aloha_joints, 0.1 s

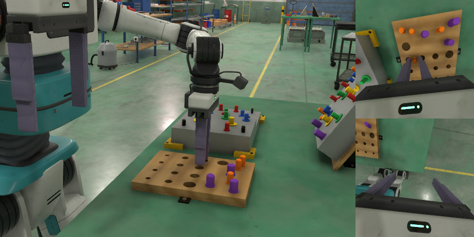R joints 119 78 -89 132 115 -107 58, 289 -309 244, 0 0 -100, 0 -100 0, 128. L joints 75 27 -84 101 -104 91 -107, 433 84 38, 0 0 -100, 0 -100 0, 26. Torso joints 393. Base. Camera 618 -824 413, -25 92 -29, 96 27 3
[1.302, 0.474, -1.466, 1.760, -1.810, 1.596, -1.871, 0.20, 2.074, 1.365, -1.555, 2.311, 2.002, -1.867, 1.012, 1.00, 0.393, 0.000, 0.000, 0.000]

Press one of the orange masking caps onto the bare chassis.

[1.301, 0.474, -1.466, 1.760, -1.811, 1.595, -1.872, 0.09, 2.074, 1.365, -1.556, 2.311, 2.002, -1.867, 1.012, 1.00, 0.393, 0.000, 0.000, 0.000]
